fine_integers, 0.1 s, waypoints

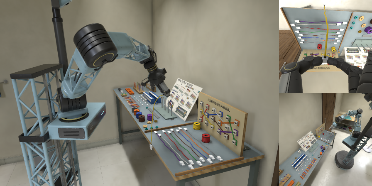R 564 190 348, 40 23 -89, -41 91 6, 11, tips 0 -20 157, 30 126 156, 0 14 160, -30 126 155. Base. Camera 555 -997 719, -12 95 -29, 99 11 -4
56393,19046,34833,-5408,26238,2091,1121,0,-2017,15718,3034,12609,15565,0,1435,16025,-3034,12602,15545,0,0,0

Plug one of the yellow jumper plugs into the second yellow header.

66487,23262,31950,-5332,26246,2145,30,0,-808,15113,3034,12676,15505,0,-742,14756,-3034,12623,15525,-29,0,-4
